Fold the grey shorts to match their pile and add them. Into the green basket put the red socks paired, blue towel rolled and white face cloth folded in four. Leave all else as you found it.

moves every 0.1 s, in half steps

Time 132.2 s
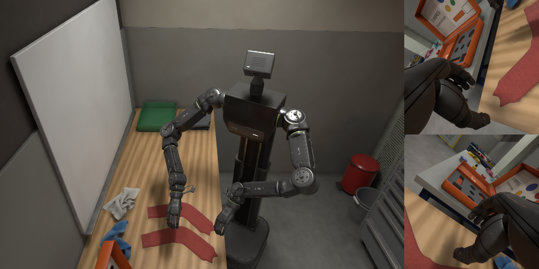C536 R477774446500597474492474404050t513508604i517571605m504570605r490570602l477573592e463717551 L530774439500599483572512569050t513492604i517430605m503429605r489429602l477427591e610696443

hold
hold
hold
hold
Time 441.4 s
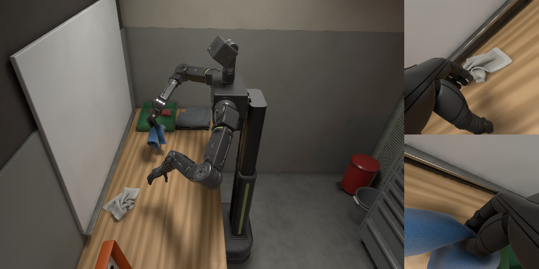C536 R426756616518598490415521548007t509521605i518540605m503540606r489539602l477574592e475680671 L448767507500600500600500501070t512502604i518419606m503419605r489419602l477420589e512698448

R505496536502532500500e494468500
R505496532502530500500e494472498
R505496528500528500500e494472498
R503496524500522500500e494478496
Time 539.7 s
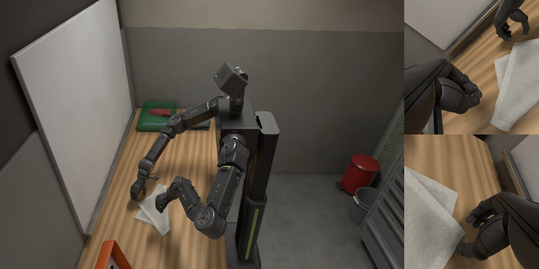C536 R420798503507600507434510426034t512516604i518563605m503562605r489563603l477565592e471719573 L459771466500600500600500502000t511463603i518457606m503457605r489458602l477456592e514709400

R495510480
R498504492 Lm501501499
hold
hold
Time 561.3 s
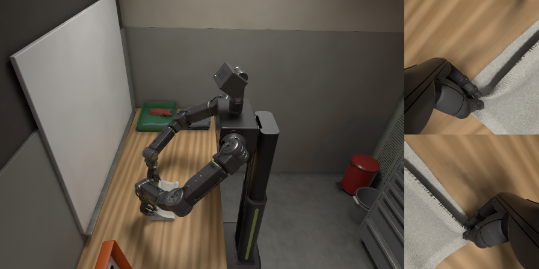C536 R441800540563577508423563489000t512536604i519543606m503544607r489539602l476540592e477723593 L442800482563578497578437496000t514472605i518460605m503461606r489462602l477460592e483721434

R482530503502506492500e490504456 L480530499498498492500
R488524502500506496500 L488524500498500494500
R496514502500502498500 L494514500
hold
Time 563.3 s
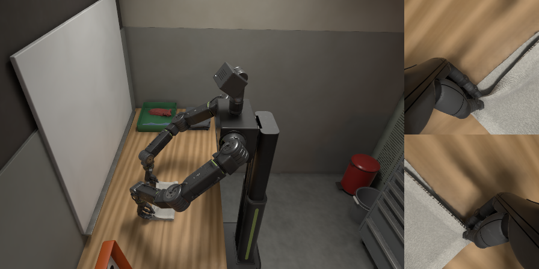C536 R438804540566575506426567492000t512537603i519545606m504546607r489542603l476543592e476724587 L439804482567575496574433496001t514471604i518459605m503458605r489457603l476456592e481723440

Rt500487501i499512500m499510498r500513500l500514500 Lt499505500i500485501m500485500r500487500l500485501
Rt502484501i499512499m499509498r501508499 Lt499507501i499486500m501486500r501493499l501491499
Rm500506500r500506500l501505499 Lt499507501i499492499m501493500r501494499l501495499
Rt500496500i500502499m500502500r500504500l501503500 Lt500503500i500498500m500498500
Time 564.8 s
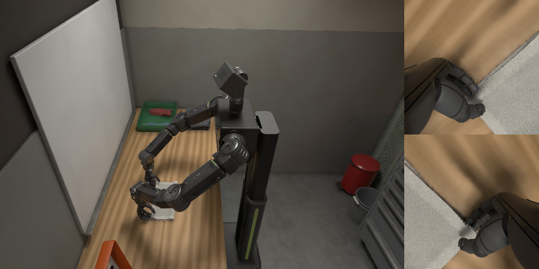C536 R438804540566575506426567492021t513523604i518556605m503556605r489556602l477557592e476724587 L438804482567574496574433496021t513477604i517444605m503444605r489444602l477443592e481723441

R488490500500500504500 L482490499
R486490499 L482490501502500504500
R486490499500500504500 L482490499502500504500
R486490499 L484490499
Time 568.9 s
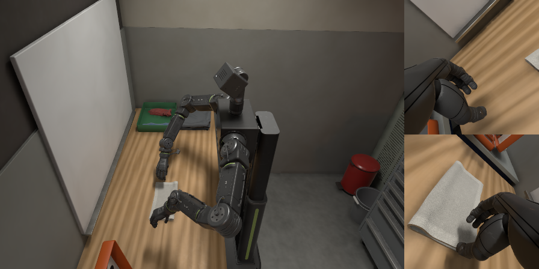C536 R451796544500600491486491401034t513516604i518563605m503562605r489563602l477564592e487712621 L459772445502600500600498500030t513482604i517439605m503439605r489439602l477438592e526695393

R518514501492472504500 L533496477500498504500
R512512500494480504500 L525496483500498502500
R508506500 L514498491
R504502502498494502500 L508498496
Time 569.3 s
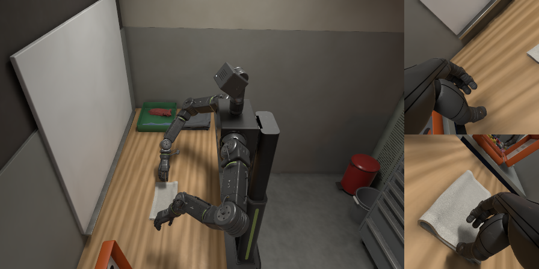C536 R453798544500599487499487401034t513516604i518563605m503562605r489563602l477564592e490717621 L463771442500600500600500502030t513482604i517439605m503439605r489439602l477438592e531692391

hold
hold
hold
R502506498
R500514498
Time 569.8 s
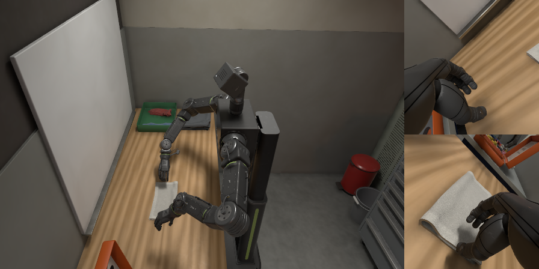C536 R453798544500599486501486401034t513516604i518563605m503562605r489563602l477564592e490717621 L464771441501600500600499502030t513482604i517439605m503439605r489439602l477438592e531692391

R500526496
R498532496498500500500
R500534496e499524480
R500530496498498500500e499520480
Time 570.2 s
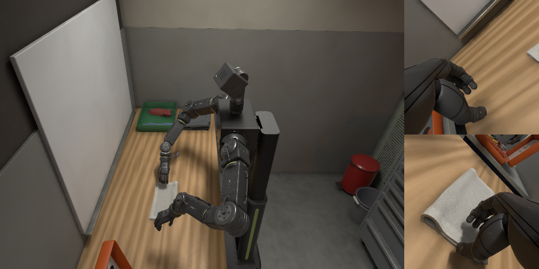C536 R453803543500599485501485401034t513516604i518563605m503562605r489563602l477564592e490721618 L464771441501600500600499502030t513482604i517439605m503439605r489439602l477438592e531692391

R500526498
R500518496
R500510498
hold
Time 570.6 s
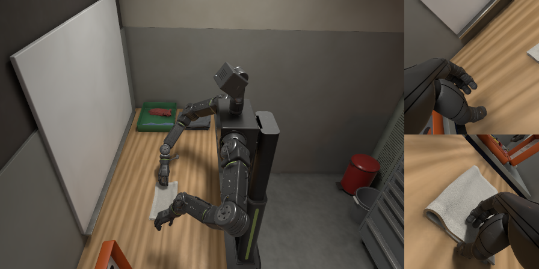C536 R453807542500599485502485401034t513516604i518563605m503562605r489563602l477564592e490724616 L464771441501600500600499502030t513482604i517439605m503439605r489439602l477438592e531692391

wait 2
R502500500
R502502500
R502504500
R502504500
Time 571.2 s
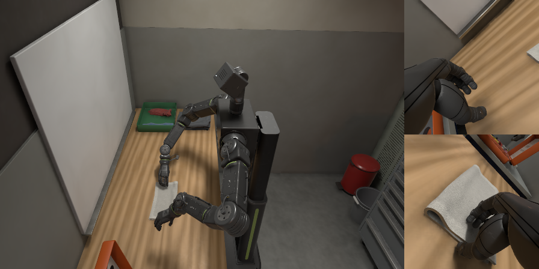C536 R453807542500599485502485401034t513516604i518563605m503562605r489563602l477564592e490724615 L464771441501600500600499502030t513482604i517439605m503439605r489439602l477438592e531692391

R502504500
R502504500
R502504500
R502504500
R502504500
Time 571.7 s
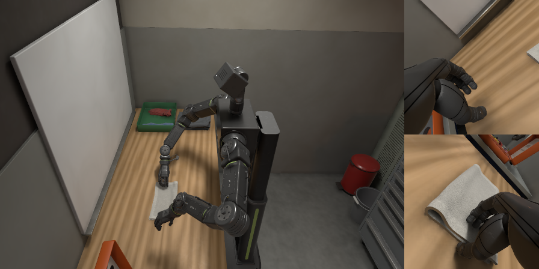C536 R453808542500599485502485401034t513516604i518563605m503562605r489563602l477564592e490725615 L464771441501600500600499502030t513482604i517439605m503439605r489439602l477438592e531692391

Rm500501501
Rt500500501
hold
R502504500498500500500
Rm500501500
hold
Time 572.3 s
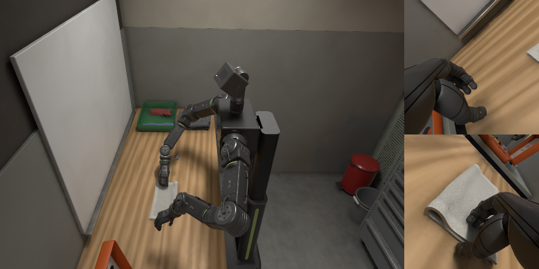C536 R453808542500599485501485401034t513516605i518563605m503563605r489563602l477564592e490725615 L464771441501600500600499502030t513482604i517439605m503439605r489439602l477438592e531692391

hold
Rt500503500i500498500m500497500r500497500l500499500
Rt500505500i500496500m500495500r500495500l500497500
R502502500i500496500m500495500r500495500l500496500
Rt500506500i500496500m500495500r500495500
Rt500506500i500496500m500495500r500495500l500496500
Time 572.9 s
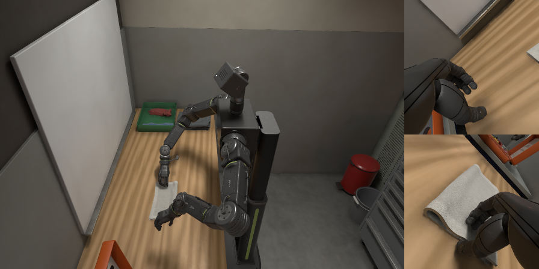C536 R453808542500599485501485401027t513519605i518559605m503558606r489557602l477561592e490725615 L464771441501600500600499502030t513482604i517439605m503439605r489439602l477438592e531692391

Rt500506500i500496500m500494500r500495500l500495500
R504502500t500506500i500495500m500494500r500495500
Rt500506499i500495500m500494499r500495500l500494500
Rt500506499i500495500m500494499r500495500l500494500
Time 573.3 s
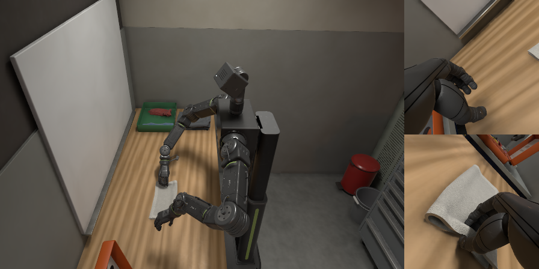C536 R453808541500599484501484401015t513526605i518554605m503553606r489551602l477555592e490725615 L464771441501600500600499502030t513482604i517439605m503439605r489439602l477438592e531692391

R502504502t500506500i500495500m500494500r500494500l500494500
Ri500494500m500495500r500494500l500494500
Rt500505500i500494500m500494500r500494500l500494500
Rt500508499i500493499m500499499r500494500l500494500
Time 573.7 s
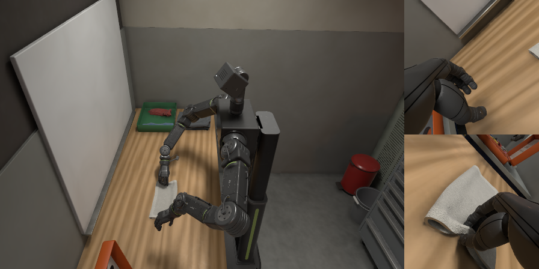C536 R453808541500599484502484401009t513528606i518550606m503549606r489545603l477547592e490725615 L464771441501600500600499502030t513482604i517439605m503439605r489439602l477438592e531692391

Ri500492499r500494499l500494499
Rt500512496i499492497m500495498r500497499
R504504504t502527488i499484493m500490497
Rt505539478i498477489m501487495r501498499
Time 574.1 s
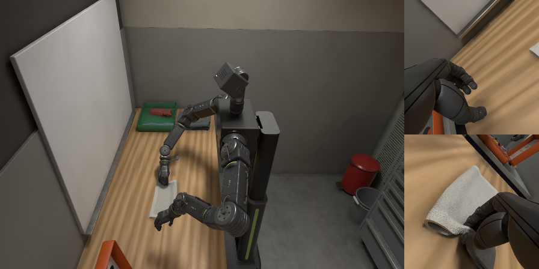C536 R453808541500599484501484401005t513530605i518548606m503547605r489541603l476541591e490725615 L464771441501600500600499502030t513482604i517439605m503439605r489439602l477438592e531692391

Rt506541474i498476488m501487494
hold
hold
R502504502
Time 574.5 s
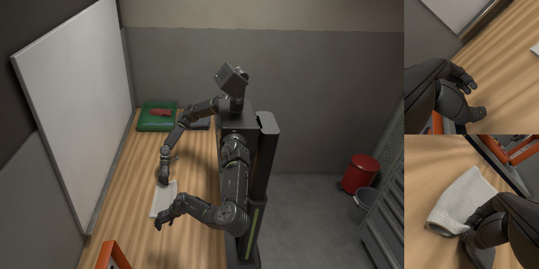C536 R453808541500599484502484401002t513533605i517548606m501546605r489540602l476541591e491725615 L464771441501600500600499502030t513482604i517439605m503439605r489439602l477438592e531692391

R502504500i499475487
hold
R502502500
R502502498
hold
R502504498
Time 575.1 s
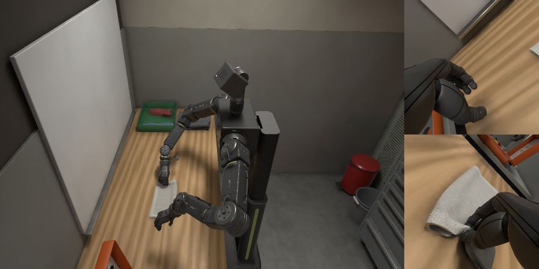C536 R453808541500599484502484401002t513533605i517548606m501546605r489540602l476541591e490725615 L464771442501600500600499502030t513482604i517439605m503439605r489439602l477438592e531692391

R502504498m503488494
Rr500499500
R502502498t505539475
Rm499487494
hold
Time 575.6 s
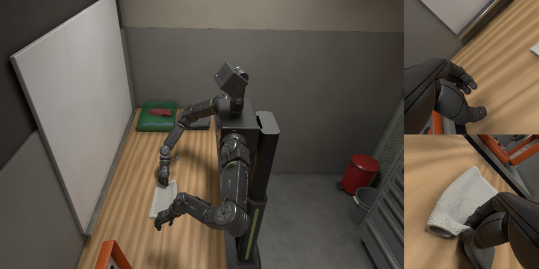C536 R453808541500599484501484401002t515532605i518548606m507546605r489539602l476541591e490725614 L464771441501600500600499502030t513482604i517439605m503439605r489439602l477438592e531692391

hold
R504504500
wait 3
R502502500
hold
hold
R502492506496500500500
R504484510494500500500
R503476520492500500500
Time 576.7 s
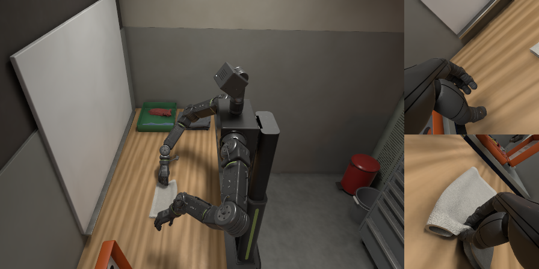C536 R453807541500599483501483402002t515533605i518548606m507546606r489539602l476541591e491725615 L464771441501600500600499502030t513482604i517439605m503439605r489439602l477438592e531692391

R505470528492500500500
R502468538492500500500
R502470542492500500500
R500476544
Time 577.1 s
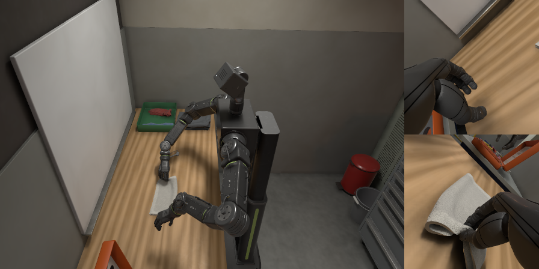C536 R453802546500598478502478402002t515533605i518548606m507546606r489539602l476541591e494723620 L464771441501600500600499502030t513482604i517439605m503439605r489439602l477438592e531692391

R500482544496500500500
R500490538
R501494532498500500500
R501496520498500500500
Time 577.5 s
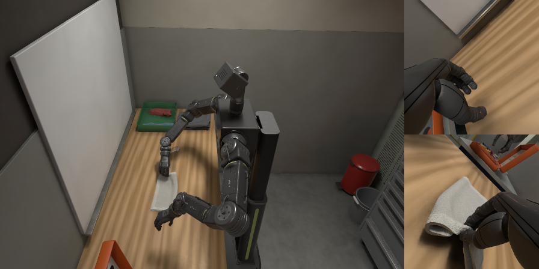C536 R453800553500597477502477403002t515533605i518548606m507546606r489539602l476541591e497722624 L464771441501600500600499502030t513482604i517439605m503439605r489439602l477438592e531692391

hold
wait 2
R502500500
hold
R502492500502500500500
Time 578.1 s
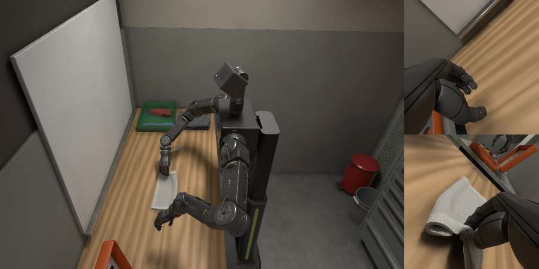C536 R453800554501597476501476403002t515533605i518548606m507546606r489539602l476541591e498722625 L464771441501600500600499502030t513482604i517439605m503439605r489439602l477438592e531692391

R502480500506500500500
R502466500512500500500e483462513
R502454498516500501500
R502448498520500501500
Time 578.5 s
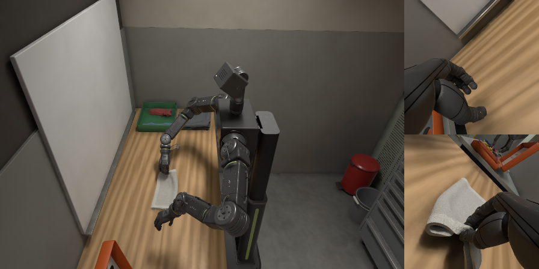C536 R453795554500598482501482402002t515533605i518548606m507546606r489539602l476541591e496717626 L464771442501600500600499502030t513482604i517439605m503439605r489439602l477438592e531692391

R502446496522498501500
R502452494522498501500
R502456492524500501500
R503462486524500499500
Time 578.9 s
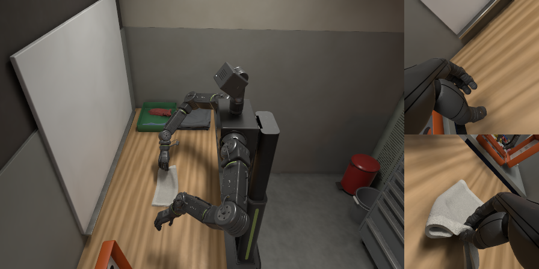C536 R453787553500600494502494400002t515532605i518548606m507546606r489539602l476541591e492708628 L464771442501600500600499502030t513482604i517439605m503439605r489439602l477438592e531692391

R501464478526500499500
R501468470526500499500e455464472
R501470464526500501500e451466464
R502474460526500501500
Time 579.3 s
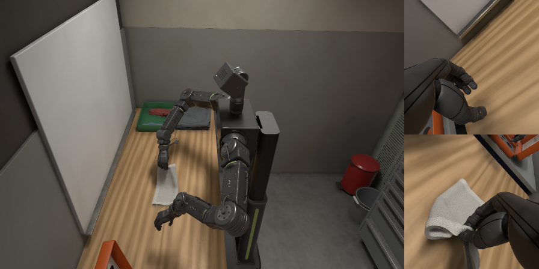C536 R453782549500600510502510400002t515532605i518547606m507546605r489539602l476541591e485702624 L464771442501600500600499502030t513482604i517439605m503439605r489439602l477438592e531692391

R502480458526500501500
R504486458526500501500i498476488
R504492458526500501500
R504496458528500501500
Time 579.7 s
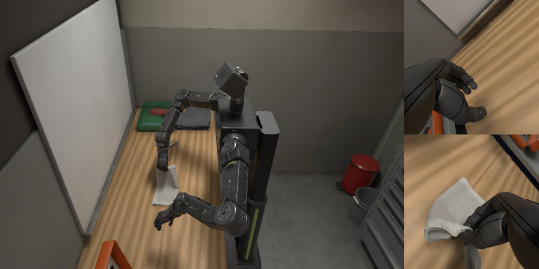C536 R453779543500597525502525403002t515532605i518547606m507545605r489539602l476541591e478699616 L464771441501600500600499502030t513482604i517439605m503439605r489439602l477438592e531692391

R502500456528500501500
R502504454526500501500
R504508452526500501500l500499500
R504510452524500501500
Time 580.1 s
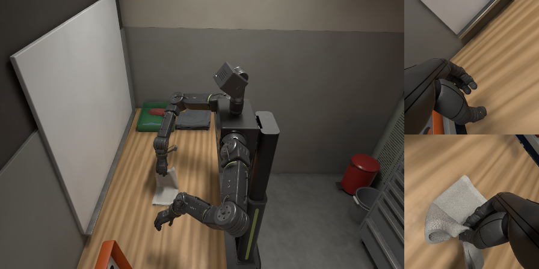C536 R453780535499592540502540408002t515531605i518546606m507545605r489539602l476541591e471699604 L464771441501600500600499502030t513482604i517439605m503439605r489439602l477438592e531692391

R504512454524500501500
R504512460520500501500
R503512468516500501500t504541474
R503508480510500500500
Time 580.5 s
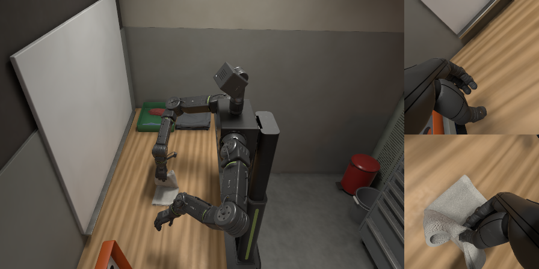C536 R453782528499586551502551414002t515531605i518546606m507545605r489539602l476540591e467701592 L464771441501600500600499502030t513482604i517439605m503439605r489439602l477438592e531692391

hold
hold
hold
R502500502
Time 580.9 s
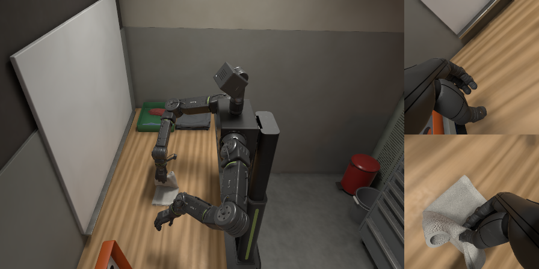C536 R453782527499585553502553415002t515531605i518546606m507545605r489539602l476540591e466701589 L464771441501600500600499502030t513482604i517439605m503439605r489439602l477438592e531692391

hold
R502502496502500500500
R502506488504500500500e495498478
R501512478508502500500
